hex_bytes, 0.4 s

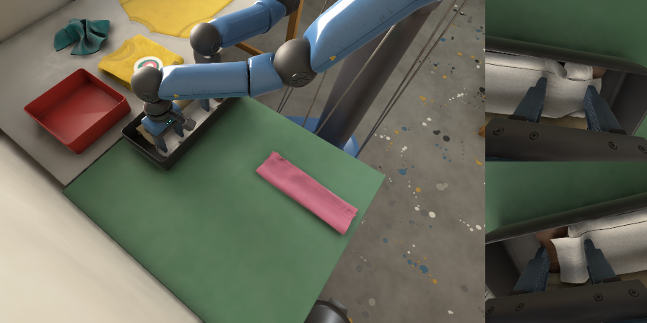R -88 681 576, -1 100 0, -63 -1 -78, 51. L -199 682 431, 0 100 0, -62 0 -78, 55. Base. Camera 1503, 1 88 47, 100 -1 0

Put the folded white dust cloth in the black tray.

7FC8036E88188057BB7547FB8086D98007FE7F2688800800800
